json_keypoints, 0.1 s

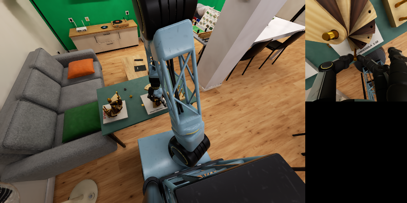R 499 30 890, -2 -2 -100, -50 -87 3, 5, tips 0 -19 175, 30 99 175, 0 10 177, -30 99 175. Base. Camera 8 185 1638, 54 -14 -83, -25 -97 0
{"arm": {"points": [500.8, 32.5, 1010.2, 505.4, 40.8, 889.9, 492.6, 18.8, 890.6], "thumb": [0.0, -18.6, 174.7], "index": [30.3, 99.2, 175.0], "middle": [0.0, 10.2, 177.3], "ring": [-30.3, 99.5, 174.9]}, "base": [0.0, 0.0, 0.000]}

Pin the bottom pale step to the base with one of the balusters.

{"arm": {"points": [500.7, 32.4, 996.5, 504.1, 38.4, 876.3, 494.1, 21.1, 876.8], "thumb": [0.0, -1.9, 167.5], "index": [30.3, 99.0, 175.1], "middle": [0.0, -16.0, 163.0], "ring": [-30.3, 99.3, 175.0]}, "base": [-0.2, 0.0, 0.000]}
